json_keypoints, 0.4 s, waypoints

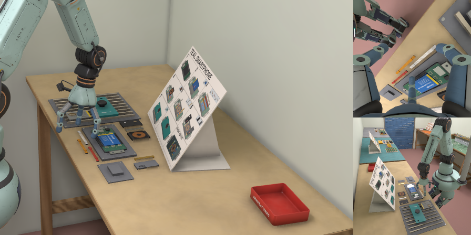R 278 170 44, -19 -4 -98, 96 18 -19, 110, tips 0 -63 147, 54 31 147, -54 31 147. Base. Camera -189 -1517 907, 40 82 -42, 91 -41 7
{"arm": {"points": [300.9, 175.2, 161.5, 215.8, 158.6, 56.1, 341.0, 182.1, 31.3], "thumb": [0.0, -62.9, 146.7], "index": [54.5, 31.5, 146.7], "middle": [-54.5, 31.3, 146.8]}, "base": [0.0, 0.0, 0.000]}

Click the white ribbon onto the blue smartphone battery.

{"arm": {"points": [294.9, 175.8, 155.6, 207.4, 175.1, 50.9, 335.1, 175.9, 25.1], "thumb": [0.0, -63.1, 146.7], "index": [54.8, 31.6, 146.7], "middle": [-54.9, 32.1, 146.5]}}
